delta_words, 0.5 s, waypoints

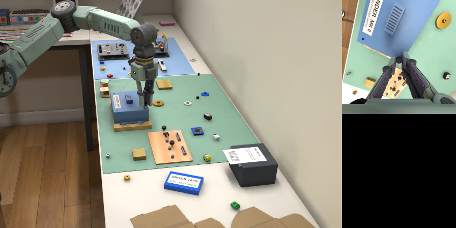R -81 697 1379, 0 100 0, 78 0 63, 14. Base. Camera 1578, 1 48 88, 100 -2 0

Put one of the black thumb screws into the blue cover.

R down 8 away 1 close 4 B500500500
